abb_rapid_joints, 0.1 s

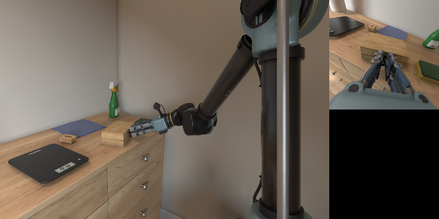R joints 0 15 139 64 66 -79, 872 204 53, 40 82 -41, 90 -44 0, 14. Camera 54 321 401, 92 -28 -28, -27 -96 6
MoveAbsJ [0.3,14.7,139.4,63.9,66.4,-79.4], vmax, fine, tool0;
g_MoveTo 13.5;

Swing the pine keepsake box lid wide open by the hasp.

MoveAbsJ [0.2,13.3,137.2,63.9,66.3,-79.4], vmax, fine, tool0;
g_MoveTo 12.7;
